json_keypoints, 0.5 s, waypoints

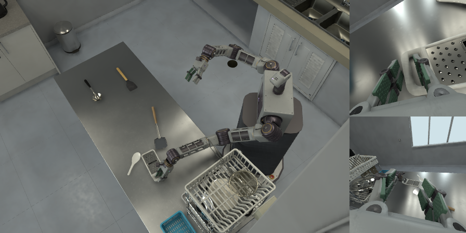R 592 -5 487, 40 86 -32, 75 -51 -42, 66. L 741 541 34, 39 42 -82, 62 -78 -10, 36. Camera 411 1201 2026, 13 -50 -85, -98 -17 -5
{"right": {"points": [543.2, -107.5, 524.8, 559.2, 17.4, 504.5, 624.1, -26.6, 468.5]}, "left": {"points": [694.9, 491.2, 132.4, 758.7, 519.5, 30.9, 724.1, 563.1, 36.7]}}

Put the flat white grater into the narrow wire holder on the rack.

{"right": {"points": [543.2, -107.9, 525.0, 558.9, 17.0, 504.7, 623.9, -26.9, 468.6]}, "left": {"points": [694.4, 491.3, 133.0, 747.3, 533.6, 33.5, 734.9, 549.2, 35.5]}}
